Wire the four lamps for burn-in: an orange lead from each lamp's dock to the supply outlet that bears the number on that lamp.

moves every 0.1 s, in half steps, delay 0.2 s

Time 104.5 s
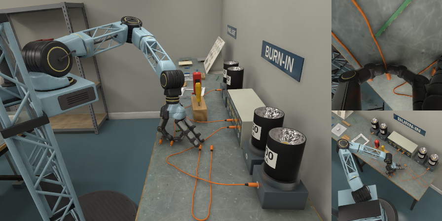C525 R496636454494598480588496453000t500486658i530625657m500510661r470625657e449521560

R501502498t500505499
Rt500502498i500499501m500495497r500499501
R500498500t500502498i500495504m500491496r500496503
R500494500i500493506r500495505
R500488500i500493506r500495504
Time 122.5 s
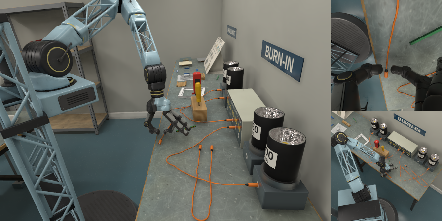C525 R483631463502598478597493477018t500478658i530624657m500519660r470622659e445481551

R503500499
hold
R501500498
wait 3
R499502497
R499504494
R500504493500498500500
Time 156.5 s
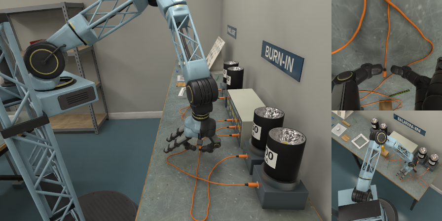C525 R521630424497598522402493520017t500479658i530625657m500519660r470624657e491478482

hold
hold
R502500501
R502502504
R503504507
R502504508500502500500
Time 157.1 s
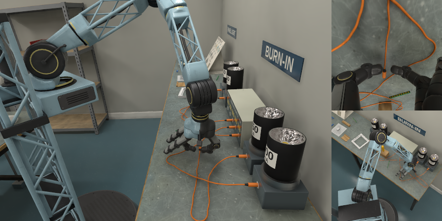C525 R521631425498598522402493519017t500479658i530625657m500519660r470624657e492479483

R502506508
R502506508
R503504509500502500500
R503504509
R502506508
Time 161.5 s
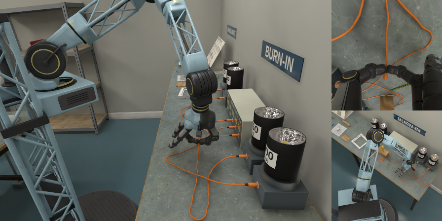C525 R522625430498598522403493522000t500487659i530608670m500509661r470604672e488474487

R506496509503508502500
R511492519505514503500
R516488527506520506500m500493496
R521486533507528507500t500505497i500503498m500492496r500497502
R527486539509532508500i500502499r500495503
R530488541509532508500t500506497i500501499m500490495r500494503
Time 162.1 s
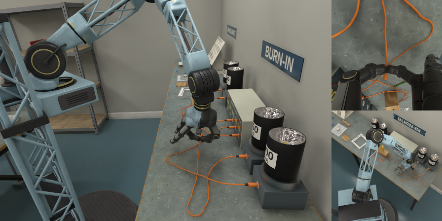C525 R524623433498597525406490531000t500487659i530608670m500509661r470603672e487474488

R529490543511534509500t500507496m500489494
R531492544512534508500i500499500r500497501
R532494543512534508500i500496502m500489493r500498501
R532494543511534509500i500494503
R532494543511534509500i500493504
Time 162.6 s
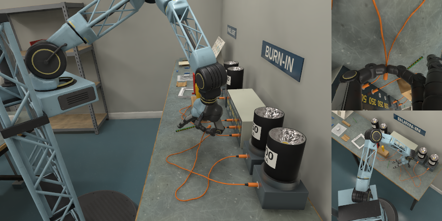C525 R532620445499594534421478558000t500487659i530608670m500508661r470596676e487475491

R533494544510534507500i500494503r500499500
R533494544510534507500i500494503
R533494544512534508500
R532494543511534509500i500496502
R532494543509534508500i500497501
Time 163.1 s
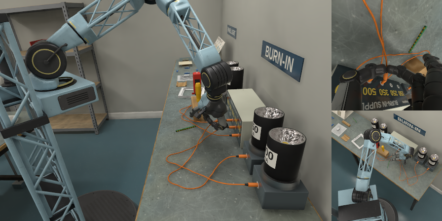C525 R541618457504591542446467577000t500487659i530599674m500508661r470594676e486476493

R532494545510534507500
R530494549510532507500e493502517
R525496553510530507500
R519498563507528507500
R513498571507524507500
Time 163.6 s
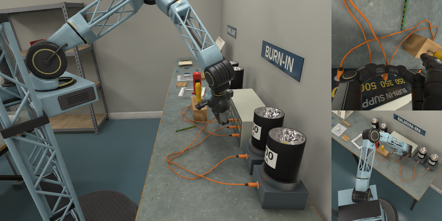C525 R550617469510587548476456586000t500487659i530595676m500508661r470595676e485476496

R509502578507522504500
R508506582505518503500
R506510581503514502500
R507514577503510502500
R506520571503506499500
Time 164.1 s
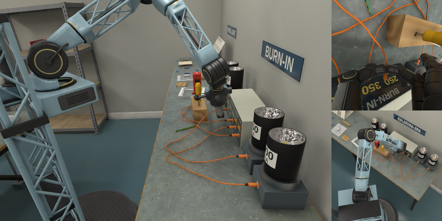C525 R554617489516585550498450586000t500487659i530595676m500508661r470595676e481475505

R506524564
R504524555
R503520543500500500500t500505496i500499500m500492495
R502512526t500504498i500501500m500494497r500501500
R501508513i500504498r500504498
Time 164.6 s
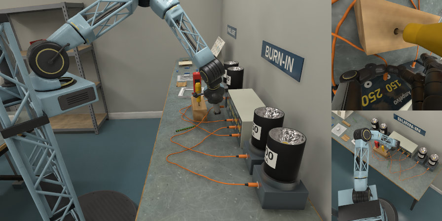C525 R555623507518585550503449586000t500487659i530595676m500508661r470595676e478478513

Ri500506497r500505498
Ri500505497r500505498
Ri500504498r500504498
R500500500
R502502501r500502499
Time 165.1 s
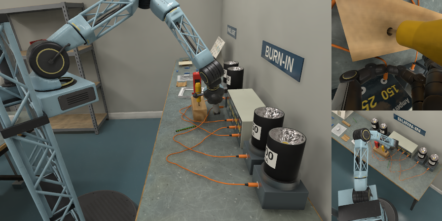C525 R556625511518585550503449586000t500487659i530599674m500508661r470600674e478479515

R510506499i500501500
R518510498
R517510499
R511504502
R506502502
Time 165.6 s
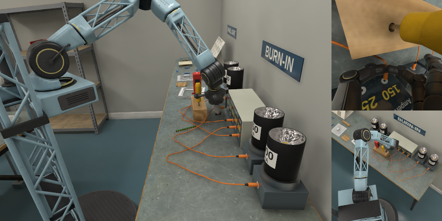C525 R558626510518585550503449586000t500487659i530603673m500508661r470603673e479481514

R506504502
R507504500
R507500500
hold
Rt500504497m500493496
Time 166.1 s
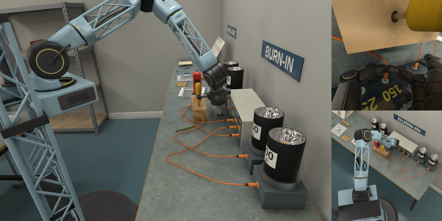C525 R560627511518585550503449586000t500487659i530603673m500508661r470603673e480483514

Rt500505497i500497501r500497501
Ri500496502m500491495r500495502
Rt500506496i500496502r500495502
R502500501500498500500i500497501m500490494
R503500502500494500500t500507496i500498501m500489494
R505502503500492500500i500498501m500489493r500498501
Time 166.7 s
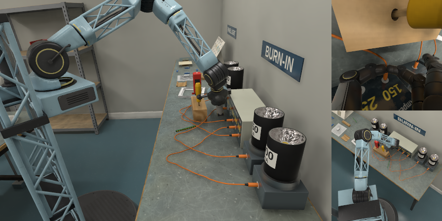C525 R560627511518585550503449586000t500487659i530599675m500508661r470598674e480483514

R506502502500492500500i500498501
R509500501r500498501
R512498501
R512498501m500489494
R513498499m500489493
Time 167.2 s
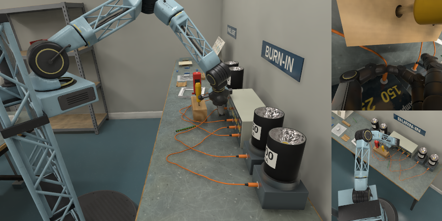C525 R561628512515585551498449586000t500487659i530596676m500508661r470596675e482485514

R514498497
R517498497
R516498498
R513498499i500499500r500499501
R513498499
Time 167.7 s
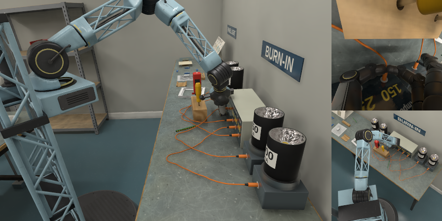C525 R563628511515585551498449586000t500487659i530596676m500508661r470596676e482486513

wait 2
R510498499
R507498500
R503498499
R497498501
R496500502
R494500501
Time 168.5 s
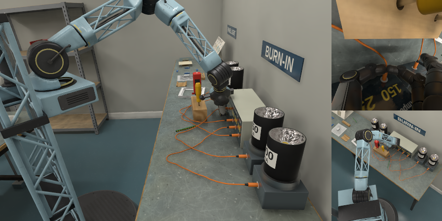C525 R563628511515585551498449586000t500487659i530594676m500508661r470595676e482485513

Rt500505497m500492496
R497500501t500504498i500501500m500494497r500501499
Ri500504499r500503498
Rt500504497i500503499m500493496
Rt500504498i500504498m500494497r500504498
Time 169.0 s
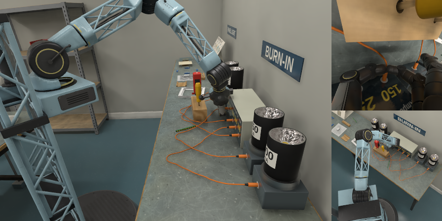C525 R562628511515585551498449586000t500488659i530595676m500508661r470595676e482485513

Rt500497504i500508495m500503503r500509495
Rt500480513i500516490m500520511r500519489
Rt500468515i500516490m500535515r500518489
Rt500470511i500515490m500533512r500515489
Ri500511492r500512491
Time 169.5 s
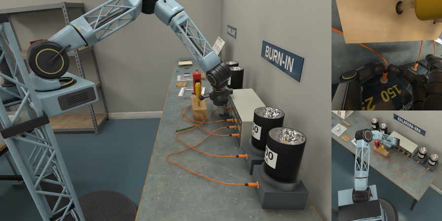C525 R562628512515585551498449586016t500479667i530609669m500518668r470610668e482485513

Ri500509493m500508501
Rt500491500
Rt500489499
Rt500486500
Rt500484501
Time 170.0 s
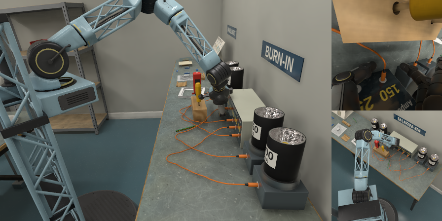C525 R562627512515585551498449586060t500462673i530624658m500545677r470624658e481484514

Rt500484502
R499506497t500483502
R498502496t500483502
R496498492t500483502
R495488485t500484502e497494501
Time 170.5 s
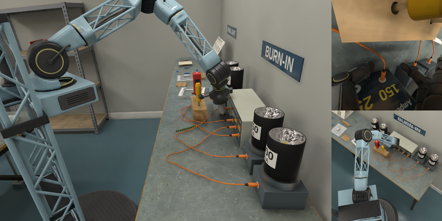C525 R562627512515585551498449586065t500457672i530624657m500545677r470624658e481484514

R495480478500500500500
R497470462
R494460443t500504500
R492456425t500509500
R490456414t500510500
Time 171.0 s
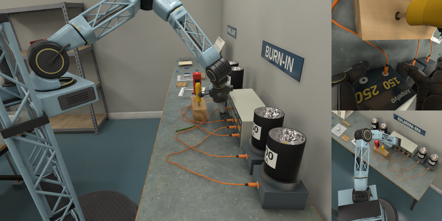C525 R561621505515585551498449586081t500441675i530624657m500545677r470624658e480481513

R488460406500500500500t500507500
R486462405
R471470414495502497500
R451476425493504493500
R430486435489504488500
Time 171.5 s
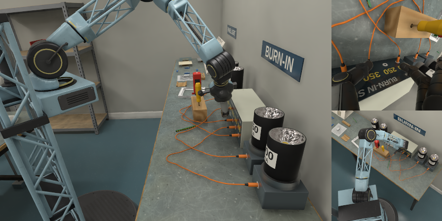C525 R557610482516585550498449586071t500451675i530624657m500545677r470624658e481473501

R417494440485506483500e465454506
R407502448483508482500e461458515
R403504455482508481500e463464516
R410506469483508479500e464472526
R420508488483508479500e465486542
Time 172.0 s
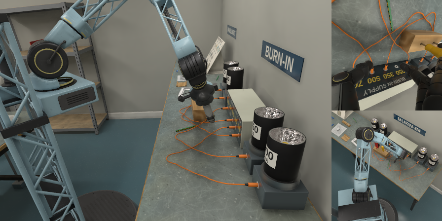C525 R536608465532586539496460592070t500452675i530624657m500545677r470624658e474461500

R431516521482508481500e461502570
R444520549480510480500e454512592
R457520565482508481500e448514593
R468520570485506483500e446522593
R476520573487506484500e442522584
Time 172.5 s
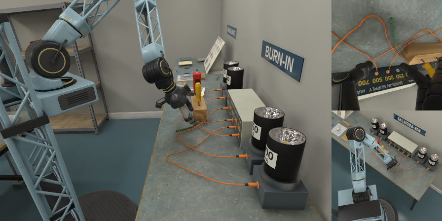C525 R518611468551583522497476597070t500452675i530624657m500545677r470624658e464459514

R476520580487506484500e442516574
R473520581487508484500e438514569
R476520580488506482500e439518567
R478522581488506482500e441522564
R485522584488506485500e435526565
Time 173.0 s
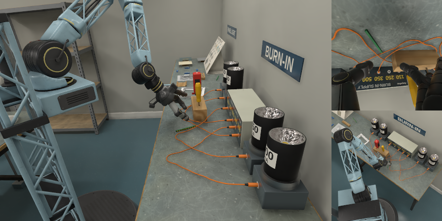C525 R511616488563577509500489599070t500452675i530624657m500546677r470624658e449463534

R496524586490506486500e426538576
R508524587492504487500
R519522577492504490500
R526518563494502494500
R526516544
